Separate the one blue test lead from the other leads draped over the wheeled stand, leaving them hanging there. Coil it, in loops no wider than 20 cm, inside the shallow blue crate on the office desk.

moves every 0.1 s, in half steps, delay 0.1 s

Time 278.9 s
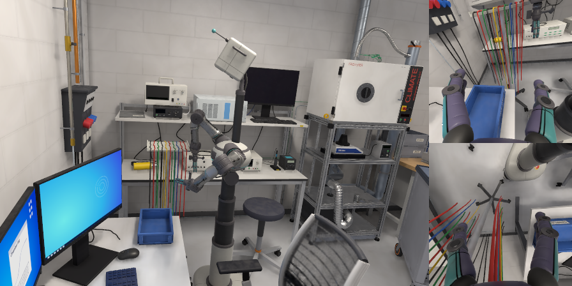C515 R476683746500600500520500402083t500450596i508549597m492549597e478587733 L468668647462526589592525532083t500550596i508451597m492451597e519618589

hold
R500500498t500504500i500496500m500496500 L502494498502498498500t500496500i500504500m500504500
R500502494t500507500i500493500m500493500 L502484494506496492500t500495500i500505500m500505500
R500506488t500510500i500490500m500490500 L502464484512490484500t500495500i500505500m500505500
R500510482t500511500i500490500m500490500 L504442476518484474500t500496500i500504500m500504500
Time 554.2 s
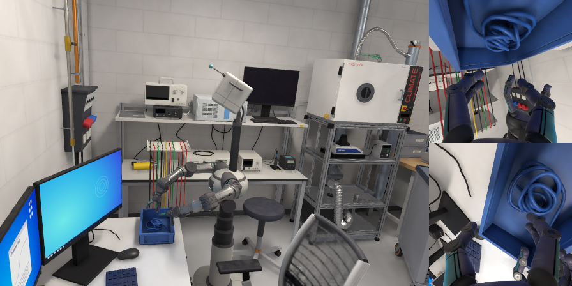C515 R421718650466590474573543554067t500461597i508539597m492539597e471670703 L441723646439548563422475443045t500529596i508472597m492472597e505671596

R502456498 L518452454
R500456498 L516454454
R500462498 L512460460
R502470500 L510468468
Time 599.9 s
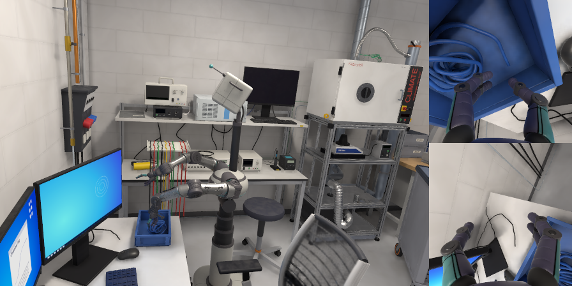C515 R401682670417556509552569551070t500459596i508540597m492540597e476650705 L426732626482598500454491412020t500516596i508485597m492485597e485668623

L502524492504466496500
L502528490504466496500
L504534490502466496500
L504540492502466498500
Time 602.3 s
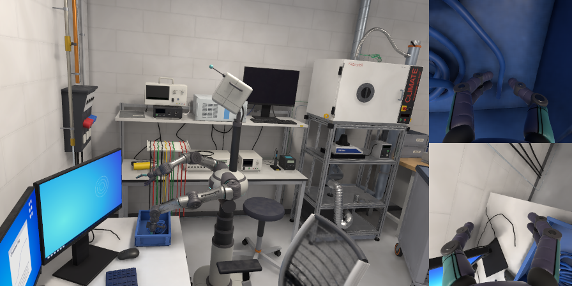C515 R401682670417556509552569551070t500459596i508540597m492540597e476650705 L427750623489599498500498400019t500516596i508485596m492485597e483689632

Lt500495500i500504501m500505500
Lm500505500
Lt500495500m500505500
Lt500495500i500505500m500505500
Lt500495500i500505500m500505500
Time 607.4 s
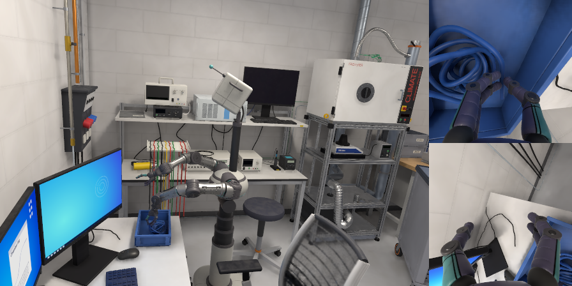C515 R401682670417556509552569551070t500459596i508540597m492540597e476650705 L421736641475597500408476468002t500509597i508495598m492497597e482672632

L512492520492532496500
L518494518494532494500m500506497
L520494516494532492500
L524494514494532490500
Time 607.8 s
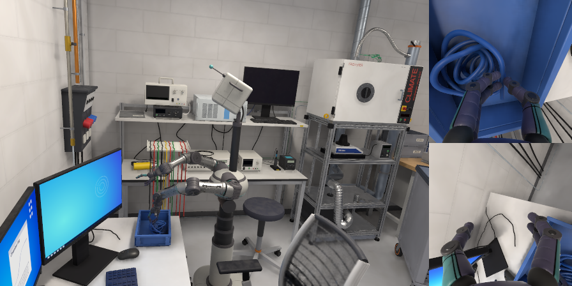C515 R401682670417556509552569551070t500459596i508540597m492540597e476650705 L425735645479598500402479496002t500509597i508495598m492497597e482668633

L522494514494530490500
L518496512494524492500
L514498510496518494500
L510498506498510496500
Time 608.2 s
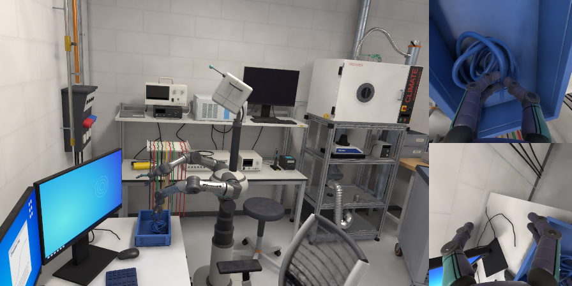C515 R401682670417556509552569551070t500459596i508540597m492540597e476650705 L429734648486599500402486515002t500509597i508495598m492497597e482666633

L506498502500504500500
Li500510495
L500498500500500500500
hold
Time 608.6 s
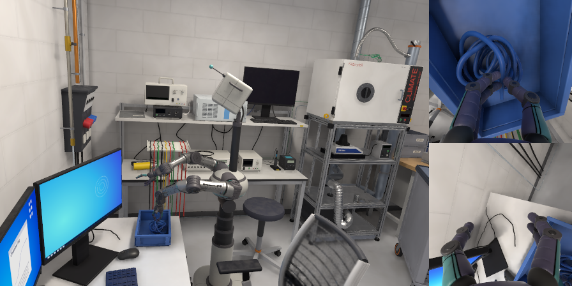C515 R401682670417556509552569551070t500459596i508540597m492540597e476650705 L429734648486599500402486517002t500509597i508495598m492497597e482665633

L500500500
hold
L496500498500498502500
L492502496500494504500
L484502492502488506500
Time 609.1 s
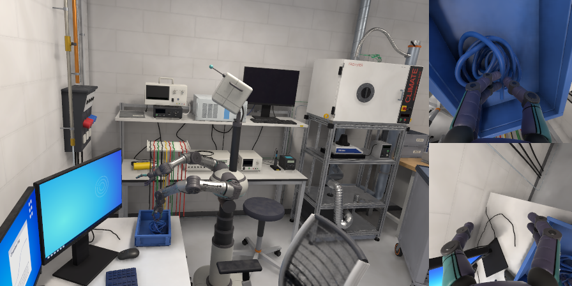C515 R401682670417556509552569551070t500459596i508540597m492540597e476650705 L429734648485599500402485516002t500509597i508495598m492497597e482666633

L476504490502482508500
L472506488504478510500
L472508488504478512500
L474512488504478510500
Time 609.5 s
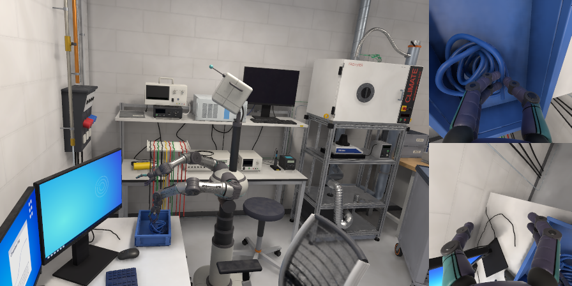C515 R401682670417556509552569551070t500459596i508540597m492540597e476650705 L422735645477597500403477499002t500509597i508495598m492497597e481670634

L476514488506478510500
L478518488506480510500
L480522488506482508500
L486524492506484506500
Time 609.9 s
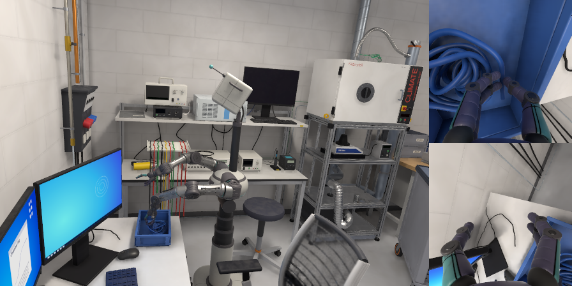C515 R401682670417556509552569551070t500459596i508540597m492540597e476650705 L418739643472596500405472485002t500509597i508495598m492497597e481675635

L492526496504488504500
L496520498502492502500
L498512498
L500506500500498500500
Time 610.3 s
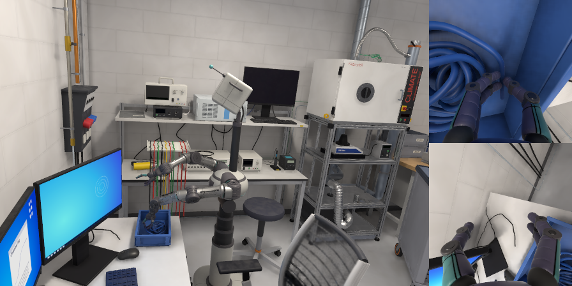C515 R401682670417556509552569551070t500459596i508540597m492540597e476650705 L416744642469595500408470476002t500509597i508495598m492497597e481683638

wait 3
Lt500492496i500505497m500502498
Lt500500498i500497499m500494500
Lt500506499i500491499m500488500
Lt500507499i500490499m500487501
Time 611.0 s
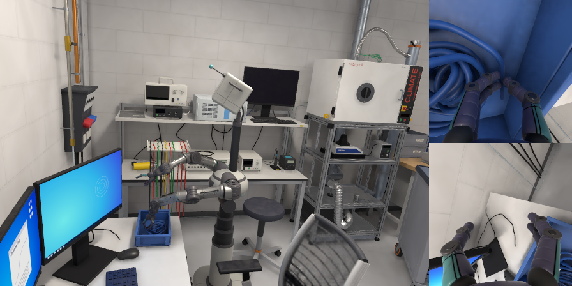C515 R401682670417556509552569551070t500459596i508540597m492540597e476650705 L416744642469595500408470476004t500509597i508493597m492496596e481684639

Lt500508500m500487501
Lm500490501
Lt500502499i500498500m500492500
Lt500499500
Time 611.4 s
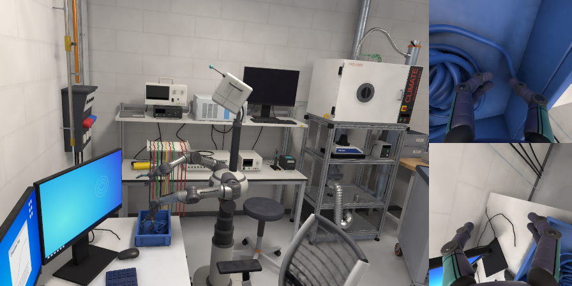C515 R401682670417556509552569551070t500459596i508540597m492540597e476650705 L416744642469595500408470476021t500517596i508485597m492485597e481684639

hold
hold
Lm500498500
L500498500m500499501
L500494500m500500501
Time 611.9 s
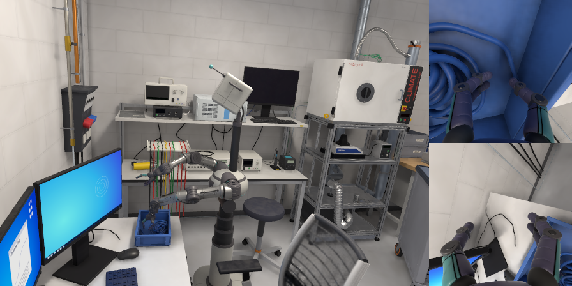C515 R401682670417556509552569551070t500459596i508540597m492540597e476650705 L416744642469595500408470476022t500516596i508484597m492482596e481684639

L500488500
L502478500m500501500
L504468500m500503500
L506462496502500500500
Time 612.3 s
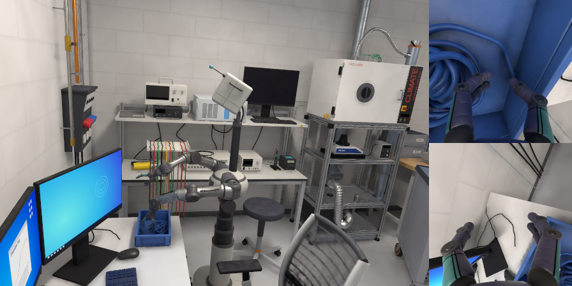C515 R401682670417556509552569551070t500459596i508540597m492540597e476650705 L416740642469595500408470476022t500516596i508484597m492482597e481679636

L508458492
L510458488504498500500
L514458484508498498500
L518460482510498498500
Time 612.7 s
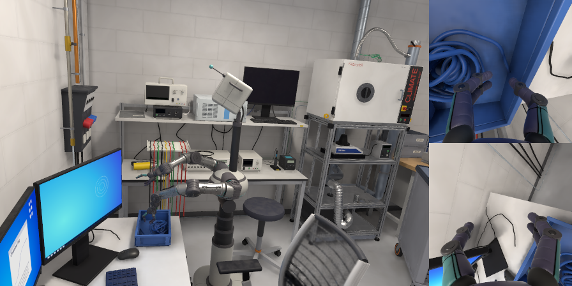C515 R401682670417556509552569551070t500459596i508540597m492540597e476650705 L418732640470595502408471474021t500516596i508484597m492484597e482671632

L518460480508498498500
L516460480508498498500
L516462482508498498500
L516466482508500498500
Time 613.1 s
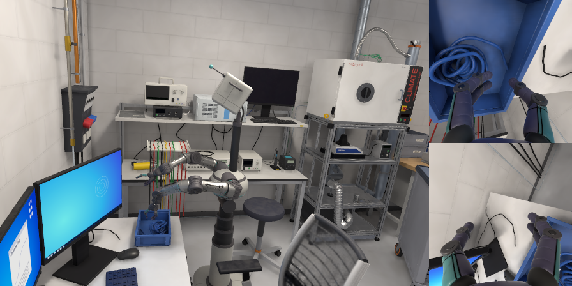C515 R401682670417556509552569551070t500459596i508540597m492540597e476650705 L422722635471595508408475471021t500516596i508484597m492484597e486661624

L514470484506500498500e518484472
L510478490504498500500
L506486494
hold
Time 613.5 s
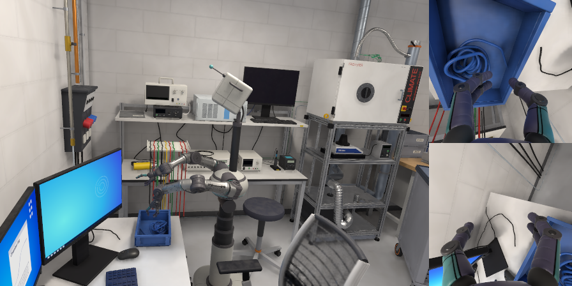C515 R401682670417556509552569551070t500459596i508540597m492540597e476650705 L424717633471595512408476469021t500516596i508484597m492484597e489658619

hold
hold
L502502502502496498500
L502506506502490496500
L504510510504482494500
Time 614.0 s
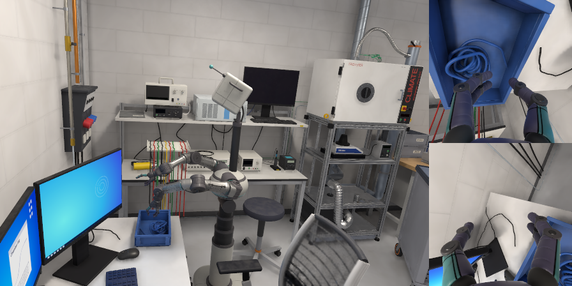C515 R401682670417556509552569551070t500459596i508540597m492540597e476650705 L425717633472595512408477468021t500516596i508484597m492484597e489658619

L508514514504474490500
L508518516504470488500
L508518516506468490500
L508518518506468490500
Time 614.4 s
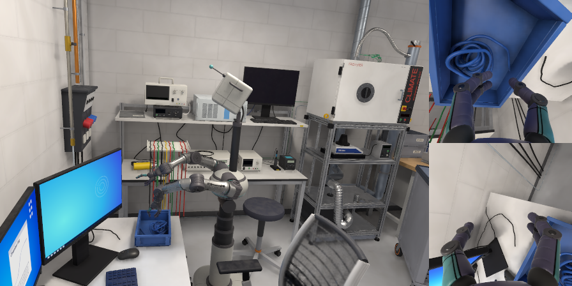C515 R401682670417556509552569551070t500459596i508540597m492540597e476650705 L426721635476597510414484451021t500516596i508484597m492484597e487659622

L508518518506468488500
L508518516506468488500
L508516518506468488500
L510514518506468488500
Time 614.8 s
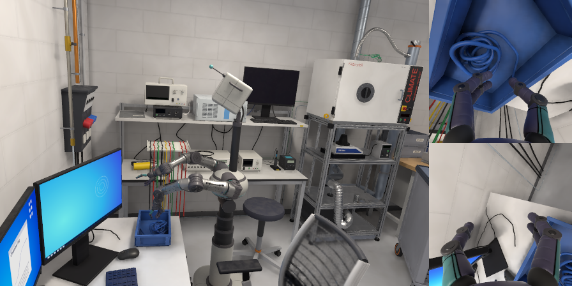C515 R401682670417556509552569551070t500459596i508540597m492540597e476650705 L428725639482598509428494431021t500516596i508484597m492484597e485660626

L510514520506470490500
L510512520506470490500
L510508522504468488500
L510506522504468488500
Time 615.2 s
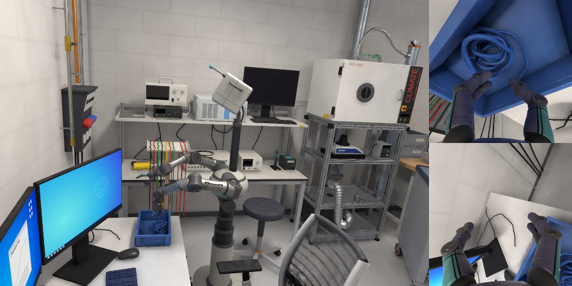C515 R401682670417556509552569551070t500459596i508540597m492540597e476650705 L430728643488599510446502416021t500516596i508484597m492484597e484661629

L510508524506468488500
L510508524506468488500
L510506524506468490500
L510506522506470490500
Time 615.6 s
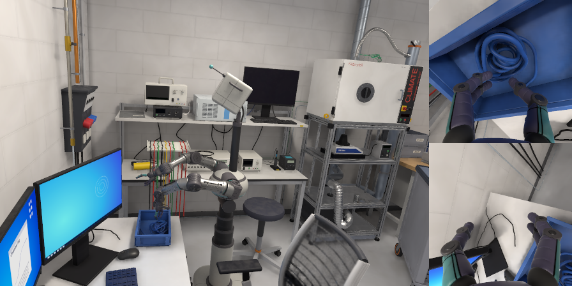C515 R401682670417556509552569551070t500459596i508540597m492540597e476650705 L432730649495599512469510405021t500516596i508484597m492484597e483662633

L508506520506472490500
L506504514504478492500
L504502508502488496500
L504502506500494498500
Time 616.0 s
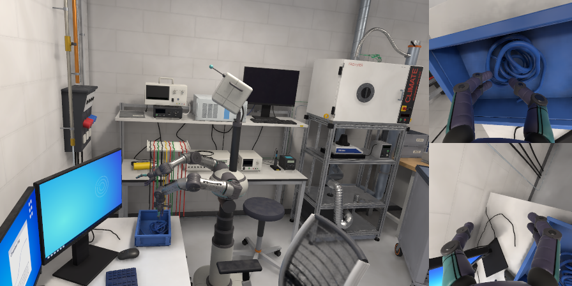C515 R401682670417556509552569551070t500459596i508540597m492540597e476650705 L434731653499599515492515402021t500516596i508484597m492484597e482663635

hold
hold
hold
L500504500
L500508502
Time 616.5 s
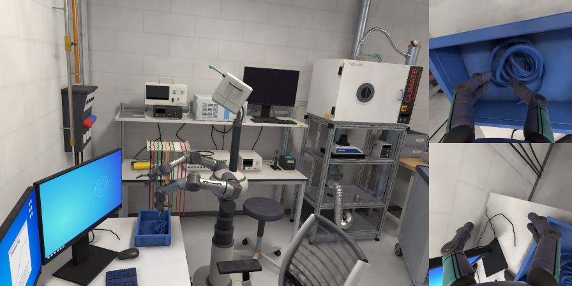C515 R401682670417556509552569551070t500459596i508540597m492540597e476650705 L434731654500599515494515401021t500516596i508484597m492484597e482663635

L500514504
L500520504
L500524504
L500524504
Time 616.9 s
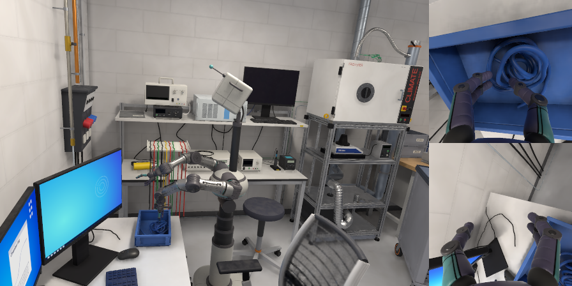C515 R401682670417556509552569551070t500459596i508540597m492540597e476650705 L434735654500599515493515401021t500516596i508484597m492484597e482667636

L500516504
L500510504
L500504502
hold
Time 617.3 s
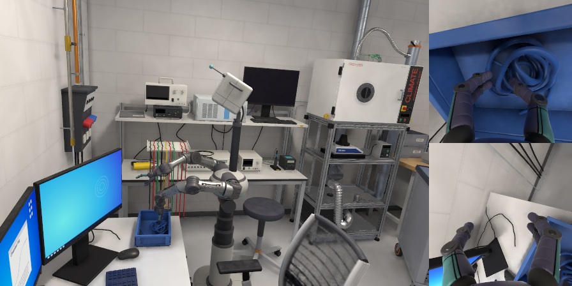C515 R401682670417556509552569551070t500459596i508540597m492540597e476650705 L434739655500599515493515401021t500516596i508484597m492484597e481669637

hold
Lt500498500i500501500m500503500
Lt500494500i500505500m500506500
hold
Lt500494500i500505500m500506500
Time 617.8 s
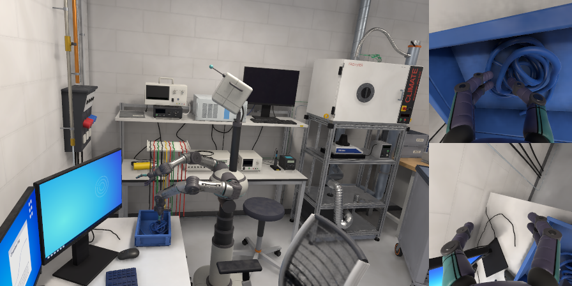C515 R401682670417556509552569551070t500459596i508540597m492540597e476650705 L434739655500599515493515401013t500512596i508487597m492489597e481669637

Lt500494500i500505500m500506500
Lt500494500i500505500m500506500
Lt500494500i500505500m500506500
Lt500493499i500505500m500507499
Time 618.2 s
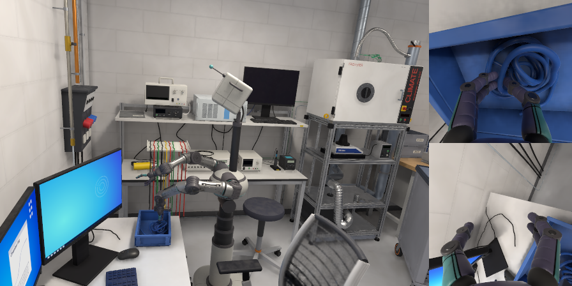C515 R401682670417556509552569551070t500459596i508540597m492540597e476650705 L434739655500599515493515401005t500508597i508492597m492492598e481669637

Lt500492499i500506500m500508499
Lt500496498i500507499m500505498
Li500508499
Li500509499
Li500509498m500504498
Lt500489496i500506497m500507497
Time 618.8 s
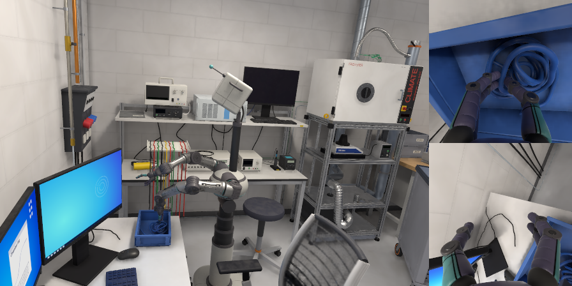C515 R401682670417556509552569551070t500459596i508540597m492540597e476650705 L434739655500599515493515401005t500510598i508495599m492493598e481669637

Lt500484493i500508495m500510496
Lt500481491i500511493m500512494
Li500512494
hold
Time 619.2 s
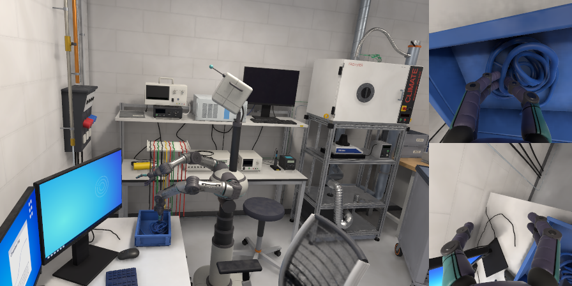C515 R401682670417556509552569551070t500459596i508540597m492540597e476650705 L434739655500599515493515401004t500509598i508495598m492494598e481669637

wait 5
L500502500
L496502498
L492504498
L490506498
L488506496
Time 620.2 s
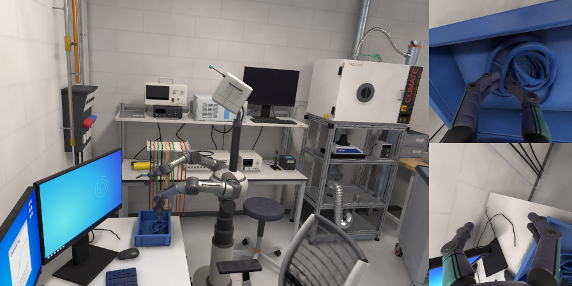C515 R401682670417556509552569551070t500459596i508540597m492540597e476650705 L433739655500599515493515401004t500509598i508494598m492494598e481672638

L488508496
L486508496
L486508496m500512495
L488508496
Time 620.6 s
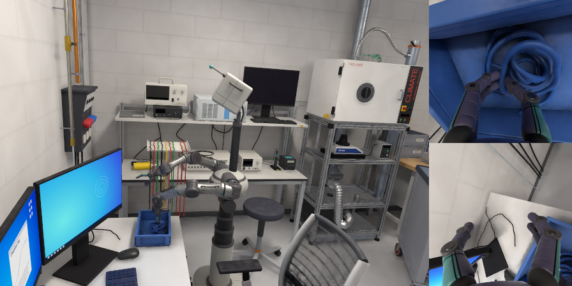C515 R401682670417556509552569551070t500459596i508540597m492540597e476650705 L430741654500599515493515401004t500509598i508494598m492494597e481676640

L490506496
L492506496
L494504498
hold
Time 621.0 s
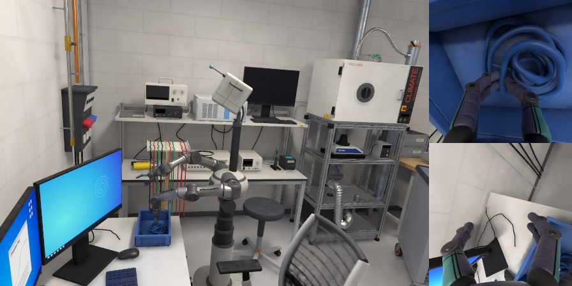C515 R401682670417556509552569551070t500459596i508540597m492540597e476650705 L428742653500599515493515401004t500509598i508494598m492494597e481685644

L500502500
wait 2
Lt500483492i500512494
Lt500489494i500507496m500507497
Lt500499497i500498498m500497499
Lt500507498i500491499m500491499
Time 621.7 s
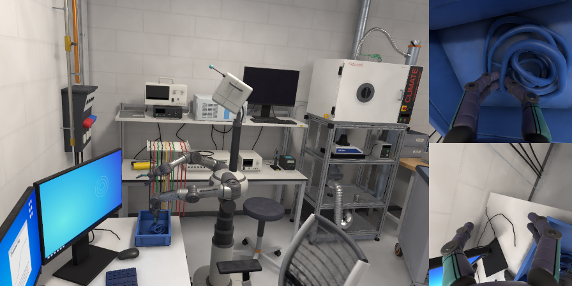C515 R401682670417556509552569551070t500459596i508540597m492540597e476650705 L427742653500599515493515401004t500509597i508493597m492494597e481686644

Lt500508499i500490500m500489500
Lt500508500i500490500m500490500
Li500495500m500495500
Lt500504500i500499500m500499500
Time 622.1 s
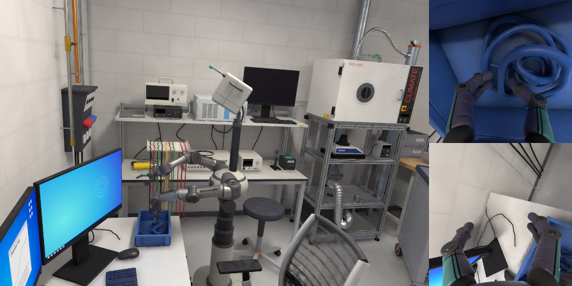C515 R401682670417556509552569551070t500459596i508540597m492540597e476650705 L427742653500599515493515401021t500516596i508483597m492484597e481686644

hold
hold
Lt500503501
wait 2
L500494498
L502488498t500502501
L502478498
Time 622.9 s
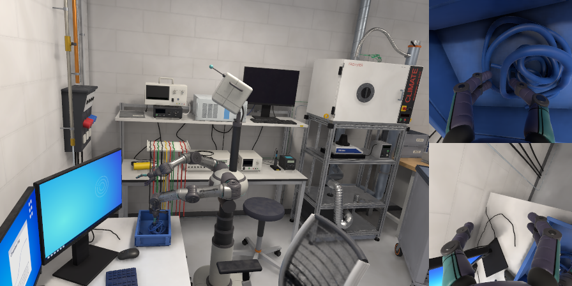C515 R401682670417556509552569551070t500459596i508540597m492540597e476650705 L427742653500599515493515401023t500518596i508484597m492484597e481683643

L500468498t500499500
L500462496502502502500
L502458490502504504500t500498500
L502460480500506508500
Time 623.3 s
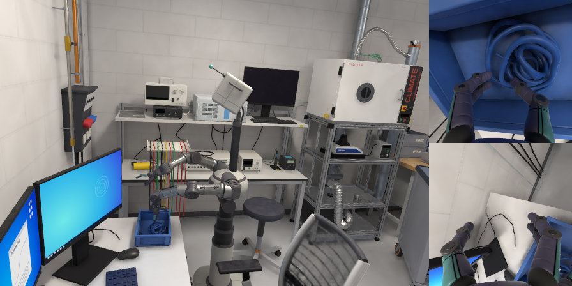C515 R401682670417556509552569551070t500459596i508540597m492540597e476650705 L427734652499599516492516402023t500518596i508484597m492484597e481673639

L504464472500508512500t500499500
L504468468502512516500
L504468466502512518500
L504468466502512518500
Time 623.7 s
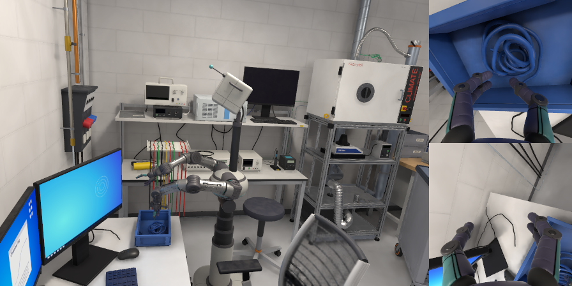C515 R401682670417556509552569551070t500459596i508540597m492540597e476650705 L428728647491598517485515402022t500517596i508484597m492484597e483664632

L502468466502512516500
L500468466500510514500
L500468466500510514500
L502470470500508512500
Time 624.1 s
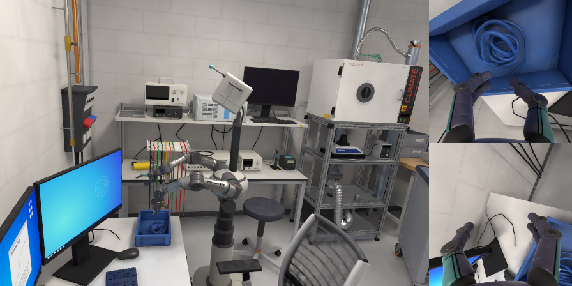C515 R401682670417556509552569551070t500459596i508540597m492540597e476650705 L428720638480596519474513404021t500517596i508484597m492484597e488656623

L502474474502508510500
L500482482502506508500
L500488490500502506500
hold
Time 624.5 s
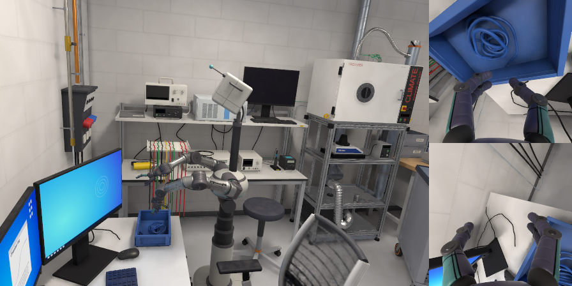C515 R401682670417556509552569551070t500459596i508540597m492540597e476650705 L428715633474594521468512406021t500517596i508484597m492484597e491653619

hold
L500500500
hold
Lt500501500i500499500m500499500
L502496498500500502500t500505500i500495500m500495500
L506492494500500506500t500508500i500492500m500492500
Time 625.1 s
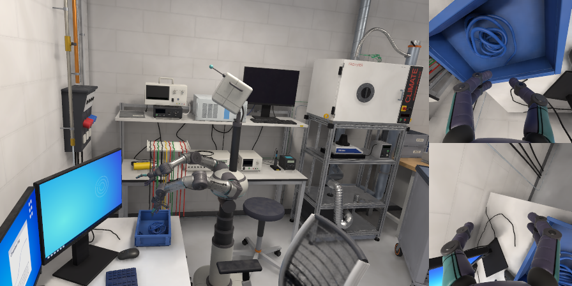C515 R401682670417556509552569551070t500459596i508540597m492540597e476650705 L428715633473594521468512406022t500517596i508484597m492484597e491653619

L510484490500498512500t500510500i500489500m500489500
L514478486500496516500t500511500i500488500m500488500
L518474482500494520500t500512500i500488500m500488500
L520470480502492524500t500512500i500488500m500488500
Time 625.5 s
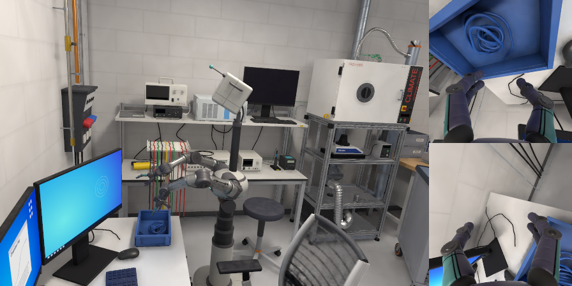C515 R401682670417556509552569551070t500459596i508540597m492540597e476650705 L430711631463591520469509405045t500528597i508472597m492472597e495649615

L520468478502492524500t500511500i500489500m500489500
L522470478500494524500t500507499
L522470480500494524500
L520470480502494524500
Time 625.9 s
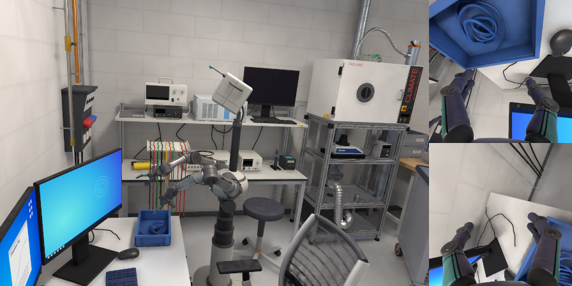C515 R401682670417556509552569551070t500459596i508540597m492540597e476650705 L435704626446582518473504404068t500540596i508460597m492460597e504641611

L518472482502494522500
L516476484502494518500
L512484488500496512500
L508490494500498508500
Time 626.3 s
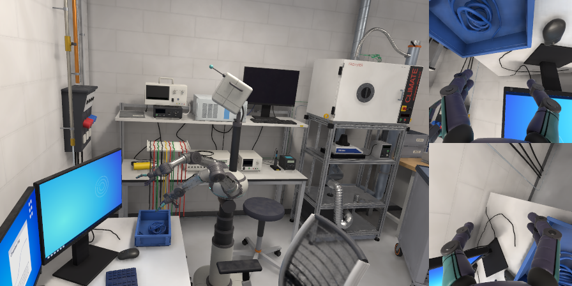C515 R401682670417556509552569551070t500459596i508540597m492540597e476650705 L438698622433572516477501403070t500541596i508460597m492460597e513635609

hold
L500498500
hold
hold
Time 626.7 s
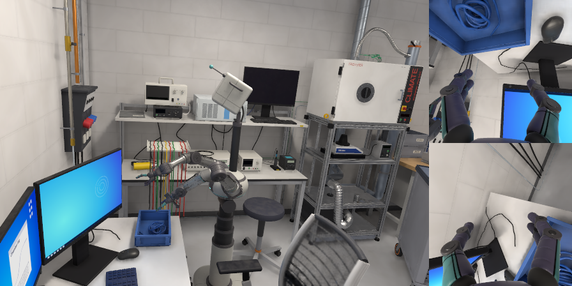C515 R401682670417556509552569551070t500459596i508540597m492540597e476650705 L439697621431571516478501403070t500541596i508460597m492460597e513635609

hold
hold
hold
hold
